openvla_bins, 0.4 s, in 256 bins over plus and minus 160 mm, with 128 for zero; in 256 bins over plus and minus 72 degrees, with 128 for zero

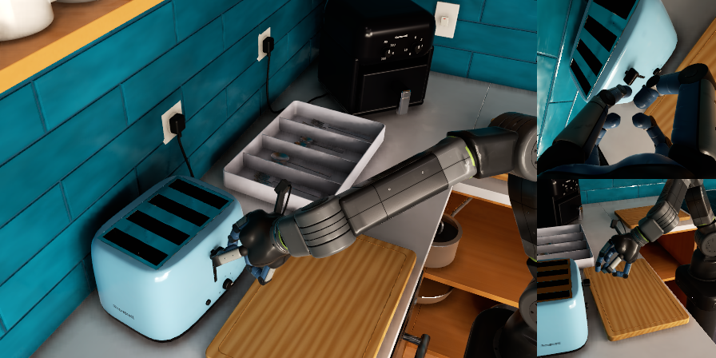R -62 121 1034, -58 21 79, 40 91 6, 7, tips 0 0 146, 23 0 109, 0 23 108, -23 0 108. Camera 929, 0 -79 -61

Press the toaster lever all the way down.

113 127 144 128 128 128 13 128 128 128 128 128 128 128 128 128 128 128 128
